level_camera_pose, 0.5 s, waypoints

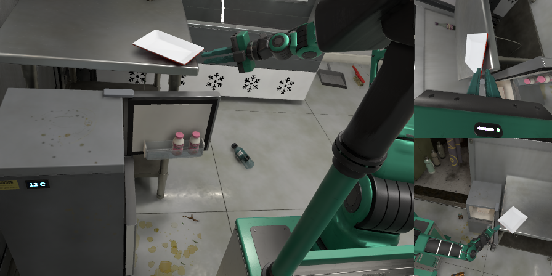R 98 573 1085, -81 48 34, 44 88 -19, 14. Camera 1473, 11 66 75, 99 -17 0
R524643521419548534544588481014

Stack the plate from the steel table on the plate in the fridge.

R524644529420548537543588479014
